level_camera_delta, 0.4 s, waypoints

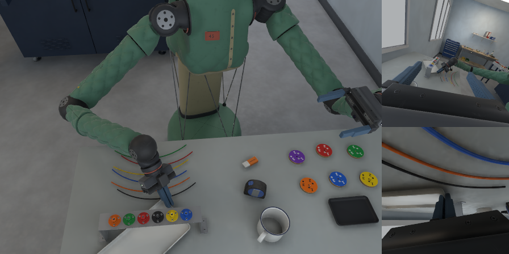R -73 918 404, 37 75 -55, 71 15 68, 2. L 380 588 506, -97 7 -24, -24 -8 97, 110. Camera 942, 0 78 62, 100 0 0

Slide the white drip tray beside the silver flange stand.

R500502500499500500498 L499499501500500500500
